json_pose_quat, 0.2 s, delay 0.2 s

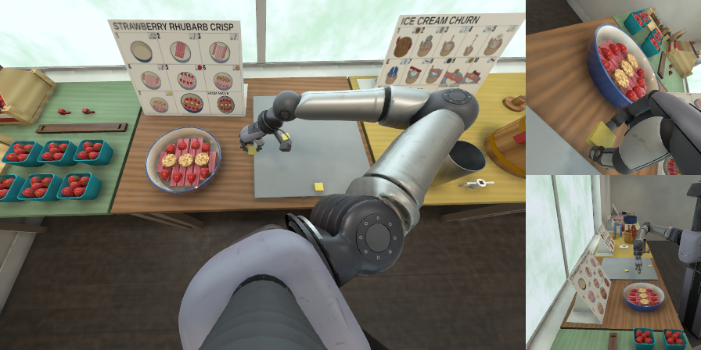R 393 -128 80, 0 0 -100, 44 90 -1, 14, tips 13 20 104, 13 55 105, 6 38 53, -8 35 48. Base. Head -26 67. Camera 103 -28 581, 35 -17 -92, -44 -90 0
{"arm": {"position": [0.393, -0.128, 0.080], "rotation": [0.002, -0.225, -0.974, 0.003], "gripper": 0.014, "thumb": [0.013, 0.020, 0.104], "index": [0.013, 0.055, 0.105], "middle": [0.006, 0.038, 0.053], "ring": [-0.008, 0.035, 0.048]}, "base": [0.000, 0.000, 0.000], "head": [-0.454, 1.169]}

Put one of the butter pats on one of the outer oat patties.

{"arm": {"position": [0.441, -0.015, 0.079], "rotation": [0.000, -0.221, -0.975, -0.001], "gripper": 0.000, "thumb": [0.014, 0.034, 0.101], "index": [0.015, 0.042, 0.102], "ring": [-0.008, 0.036, 0.047]}, "head": [-0.454, 1.167]}
